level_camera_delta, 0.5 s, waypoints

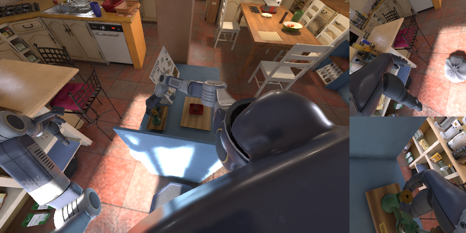R -131 668 485, 0 100 0, -83 0 -56, 28, tips 15 25 124, 24 68 125, 7 68 125, -10 42 56, -22 42 51. L -452 454 234, 0 100 0, 58 0 -81, 96, tips 15 12 123, 21 -106 124, 4 -106 125, -13 -107 122, -28 -104 102. Base. Head -36 56. Camera 1663, 0 83 56, 100 0 0

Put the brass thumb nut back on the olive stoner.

R499500501501557499485t502523493i499489497m499487495r500500500l501500501 L500500500 B500500500 E504499
